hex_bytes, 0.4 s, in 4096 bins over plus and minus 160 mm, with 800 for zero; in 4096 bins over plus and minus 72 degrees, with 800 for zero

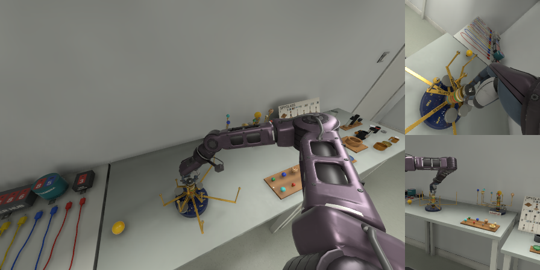R -50 477 306, 1 100 0, -97 1 -25, 12, tips 11 22 104, 12 56 105, 5 37 59, -9 34 53, -17 33 47. Base. Camera 636, 0 63 78, 100 0 0

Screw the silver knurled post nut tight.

8057FC808809805B6BFFF8008008008008008008018017E08038017DE7FC8017E3800800800
